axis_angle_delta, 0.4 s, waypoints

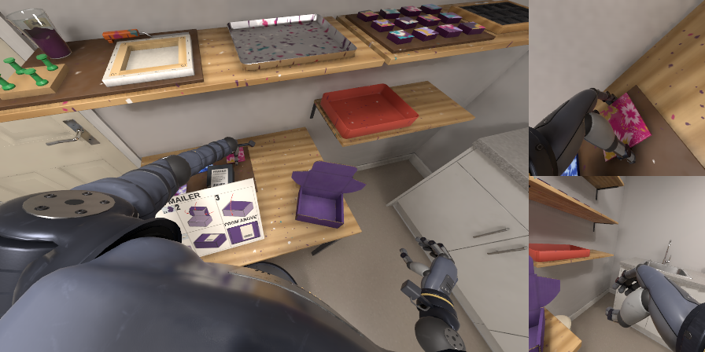R 368 -341 241, 68 18 -71, 67 -55 50, 37, tips 15 21 124, 21 73 126, 4 73 125, -12 74 122, -27 75 110. L 632 405 19, 0 2 -100, -85 -52 -1, 96, tips 15 13 123, 23 -106 124, 6 -107 125, -10 -40 66, -21 -39 60. Base. Head 22 58. Camera 113 25 795, 49 20 -85, 37 -93 0

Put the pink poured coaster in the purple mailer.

right position: 0.1 0.0 0.0; gripper: 3.7; thumb: 0.0 0.0 0.0; little: 0.0 0.0 0.0
left position: -0.1 0.0 -0.3; rotation: 0.20 0.98 0.03 0.1; gripper: 8.6; thumb: 0.1 -0.5 0.2; index: 0.1 1.0 0.1; middle: 0.1 0.1 0.0; ring: 0.0 0.0 0.1; little: 0.0 0.0 0.0
base: 0.0 0.0 0.0
